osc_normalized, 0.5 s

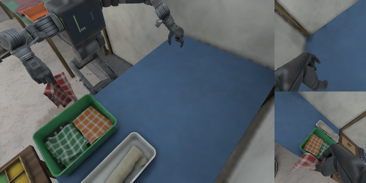R 318 -402 245, -17 1 -99, 98 -5 -17, 0, tips 14 33 124, 17 48 124, 7 44 65, -10 42 57, -22 41 52. L 558 312 108, 0 0 -100, -98 -17 0, 42, tips 15 -8 124, 15 -86 125, 6 -44 74, -10 -41 66, -21 -39 59. Base. Camera 997 -452 740, -48 39 -79, 74 66 -12

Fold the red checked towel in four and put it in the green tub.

[0.003, -0.005, -0.004, 0.001, 0.005, -0.001, 1.00, 0.000, 0.000, 0.000, 0.000, 0.000, 0.000, 0.000, 0.000, 0.000, 0.000, 0.000, 0.000, 0.000, 0.000, 0.000, 0.000, 0.000, 0.000, 0.000, 0.000, 0.000, 0.13, 0.000, 0.000, 0.000, 0.000, 0.000, 0.000, 0.000, 0.000, 0.000, 0.000, 0.000, 0.000, 0.000, 0.000, 0.000, 0.000, 0.000, 0.000]
